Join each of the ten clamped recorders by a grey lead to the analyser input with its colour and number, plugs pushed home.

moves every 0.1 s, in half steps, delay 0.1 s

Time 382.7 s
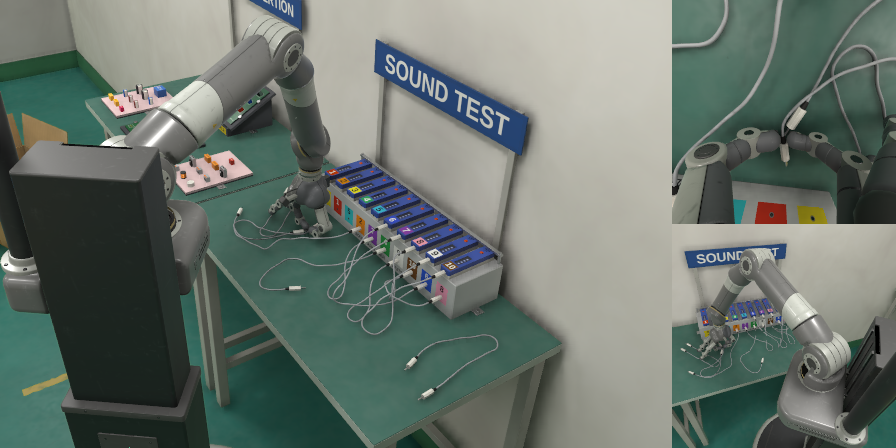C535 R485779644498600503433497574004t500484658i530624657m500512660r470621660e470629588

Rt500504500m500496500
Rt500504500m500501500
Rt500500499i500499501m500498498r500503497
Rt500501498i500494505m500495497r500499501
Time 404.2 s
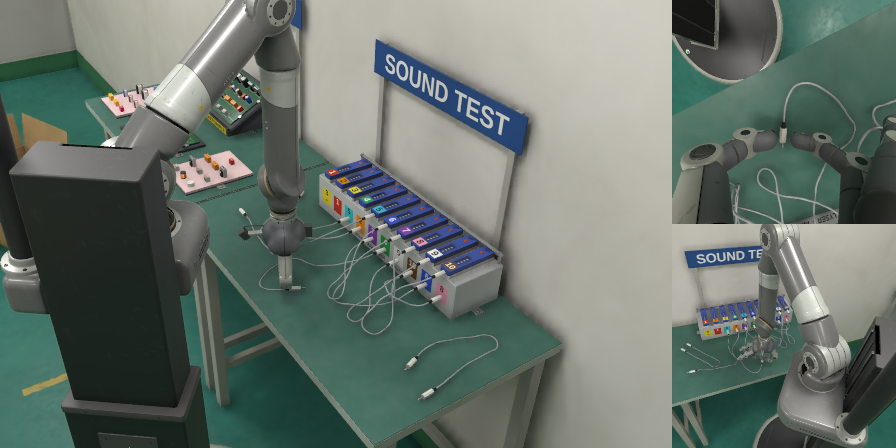C535 R473772582500600504491496600015t500479658i530624657m500518660r470625657e468605572

R500534503
R499528501
R499520499
R500510500
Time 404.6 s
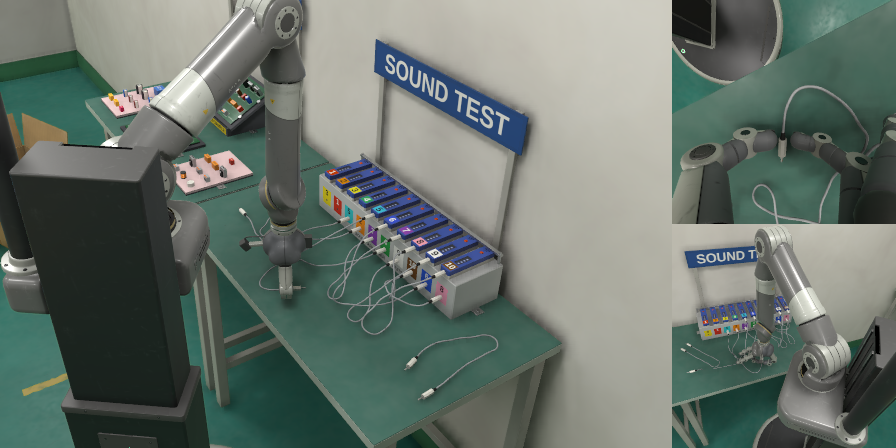C535 R473779582500600503491497600015t500479658i530624657m500518660r470625657e470611576

hold
hold
Rt500504500m500496500
Rt500505500m500495500
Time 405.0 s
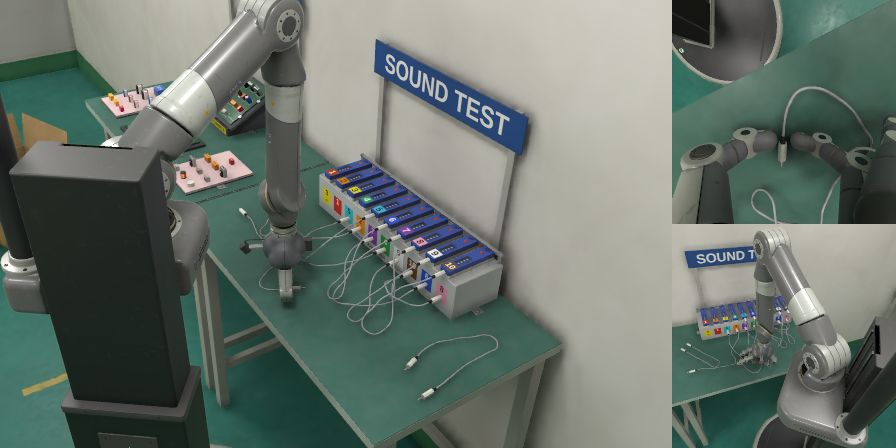C535 R473779582500600504491496600015t500480658i530624657m500518660r470625657e470611576

Rm500495500
Rt500504500m500495500
Rt500504500m500495500
Rm500495500
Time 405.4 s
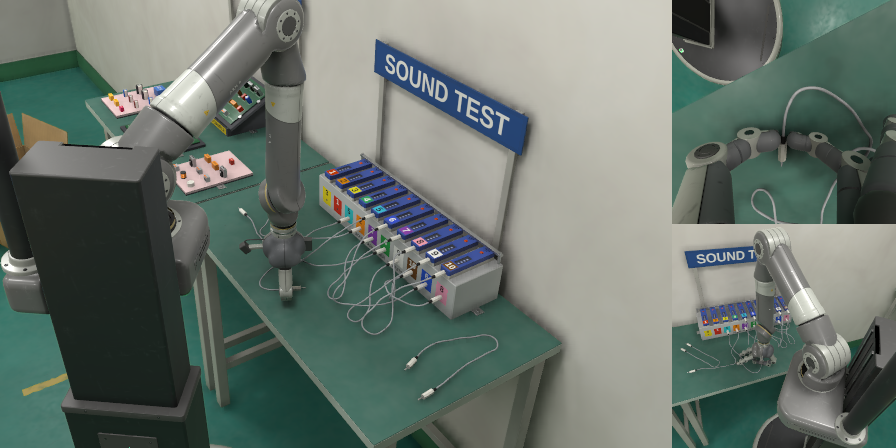C535 R473779582500600504491496600005t500484658i530624657m500512660r470625657e470611576

Rt500504500m500495500
Rt500501500m500498500
Rt500502498i500499501m500497498r500498501
Rt500504497i500493506m500494496r500494505
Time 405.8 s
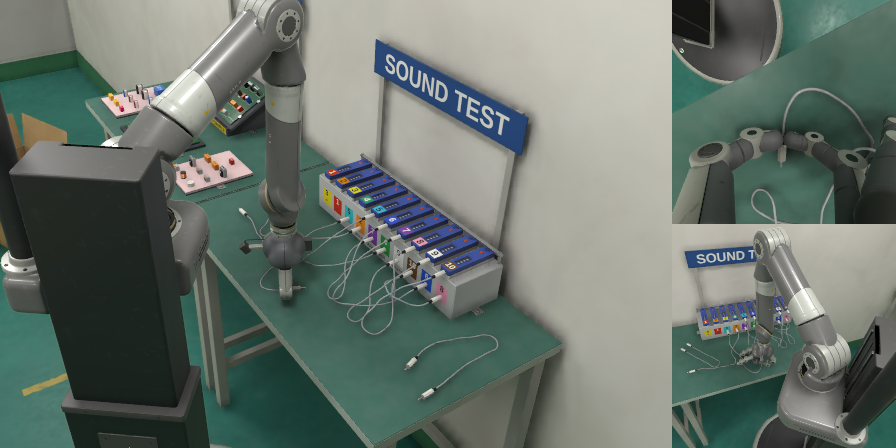C535 R473779582500600504491496600000t500486659i530624657m500509661r470625657e470611576

Rr500493506
R500496500i500492506r500492506
R500490500i500492506r500492506
R500484500i500492506r500492506
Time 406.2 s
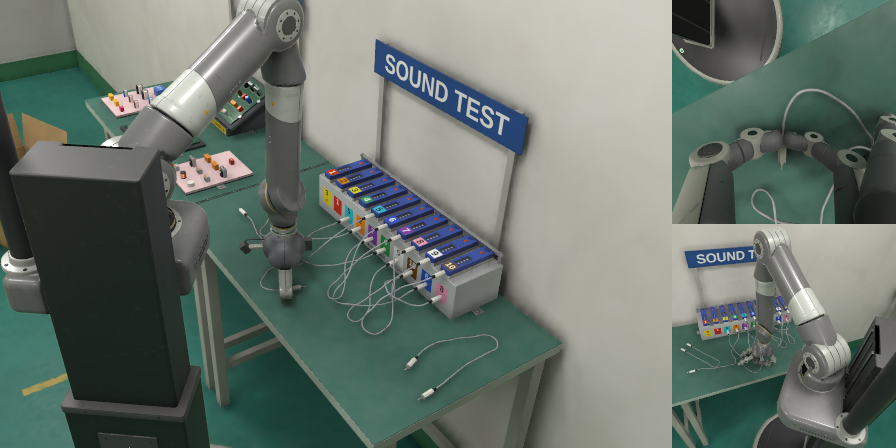C535 R473779582500600503491497600000t500487658i530616664m500509660r470617664e470610576

R500478500i500492505r500492505
R500472500i500492505r500492505
R500468500r500492505
R499470499i500493504r500492504
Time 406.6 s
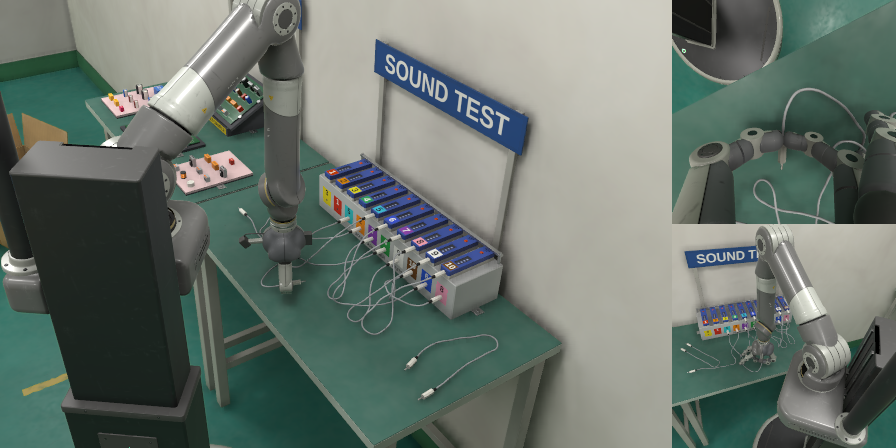C535 R473773582500600504491496600000t500487658i530607670m500509660r470607670e468605572

R500478500
R500490500
R500496500
hold
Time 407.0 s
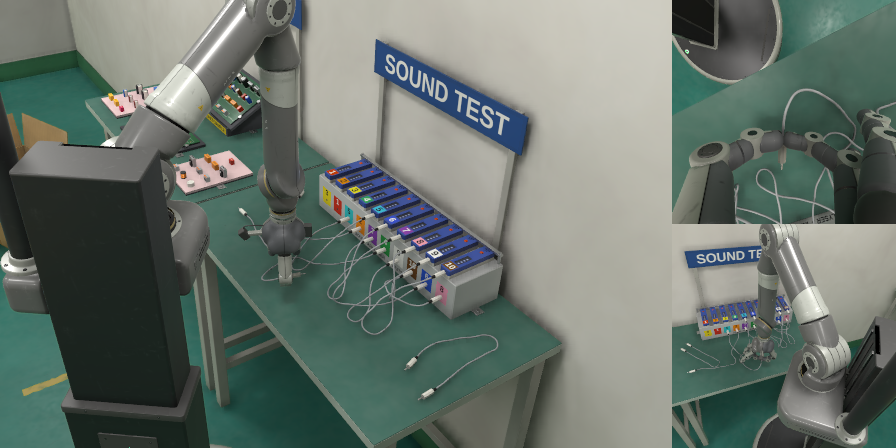C535 R473769582500600504491496600000t500487658i530601673m500509660r470600673e467602571

hold
R500478500
R500452503
R501432510497494500500
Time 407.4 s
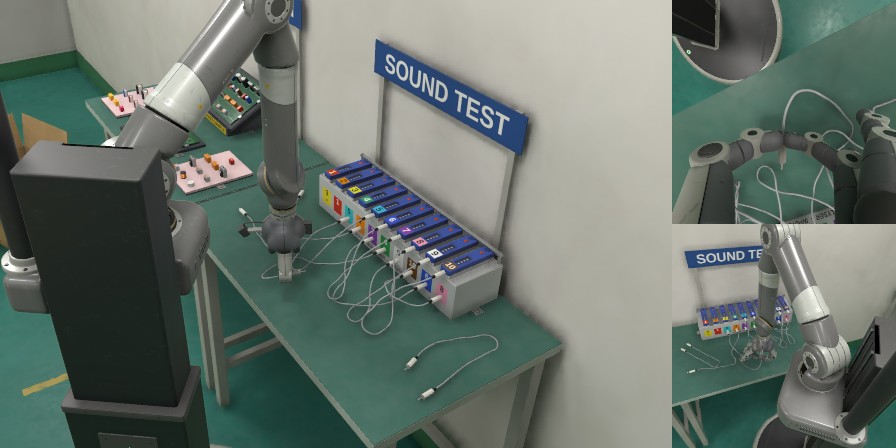C535 R473764582500600504491496600000t500487658i530601673m500509660r470600673e465597567

R505426523497486500500
R521436552494476500500
R535452576490468498500
R548464589490466498500
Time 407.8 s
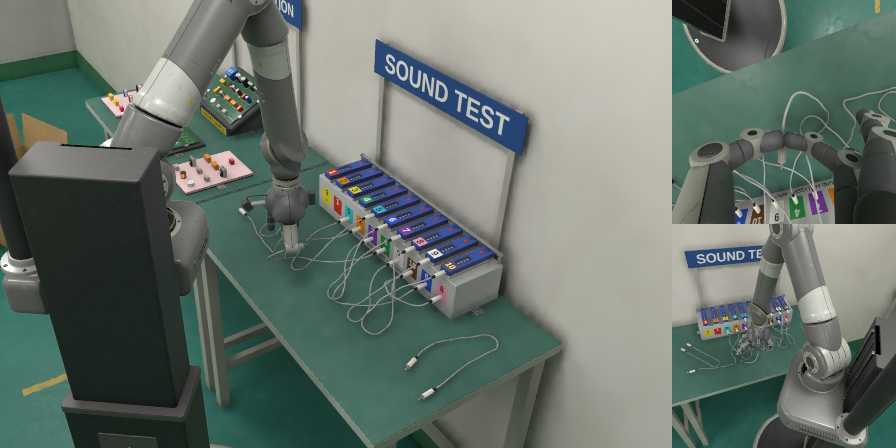C535 R477750592501600499474501597000t500487658i530601673m500509660r470600673e458589562

R555470588493468498500
R562476584494472497500
R565488582496474496500
R565506582496478496500
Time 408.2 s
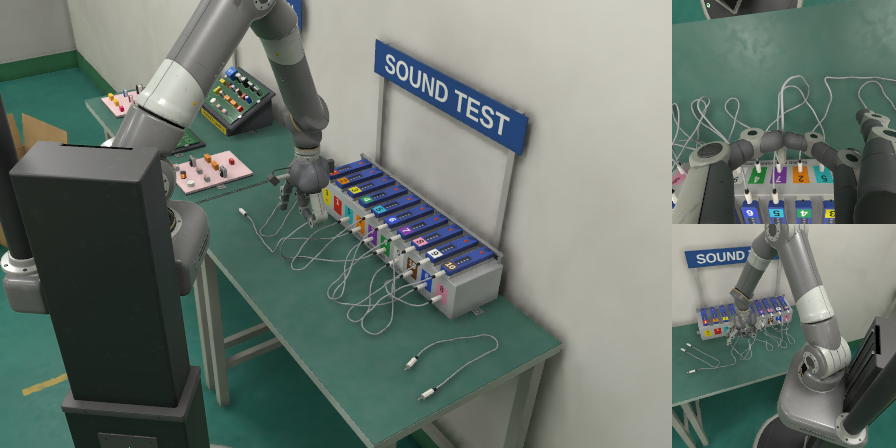C535 R491745611503600495453506588000t500487658i530601673m500509660r470600673e462594566

R565520573497482497500
R557534556499488499500
R548540540500494497500
R537530528
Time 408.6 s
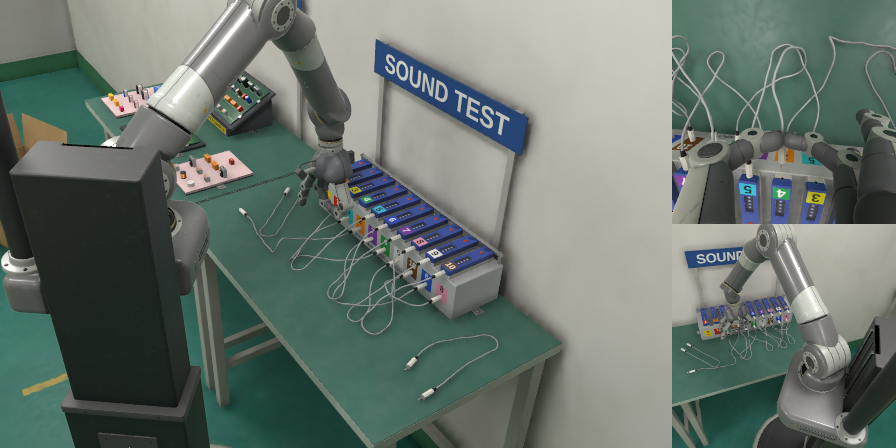C535 R504752624505600492445509583000t500487658i530601673m500509660r470600673e469607574

R526514519
R514504509
hold
hold
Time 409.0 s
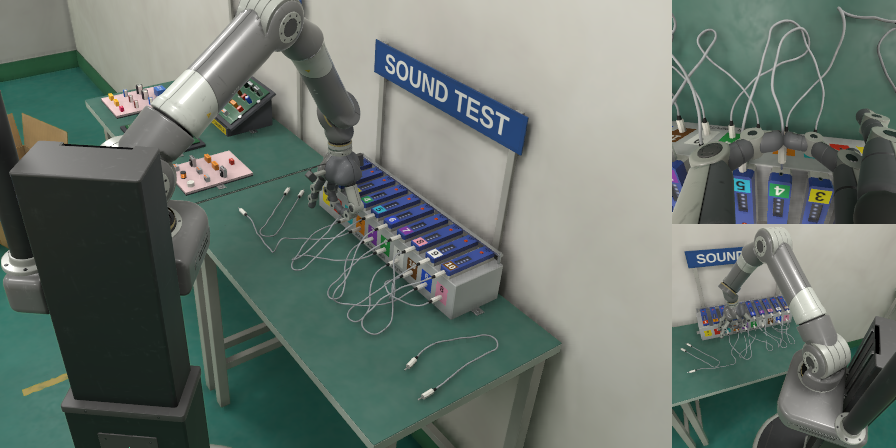C535 R508754626506600493445509583000t500487658i530601673m500509660r470600673e471611576

hold
R504498502
R508498503
R507500504
